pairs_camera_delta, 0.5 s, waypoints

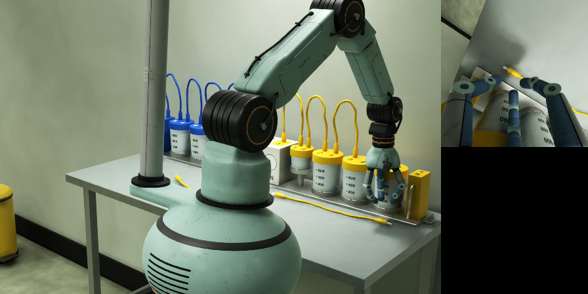R 449 142 1723, 3 97 24, -80 -12 59, 28, tips 0 -33 146, 17 10 146, -12 5 146. Base. Camera 676, 0 -96 -27

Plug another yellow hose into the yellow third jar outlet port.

position x=-2 y=+27 z=+7 rotation rx=+0.4 ry=-2.0 rz=-0.5 grip=-1 thumb thumb_x=+0 thumb_y=+0 thumb_z=+0 index index_x=+0 index_y=+0 index_z=+0 middle middle_x=+0 middle_y=-1 middle_z=+0 | base forward=+0 left=+0 turn_left=+0.0
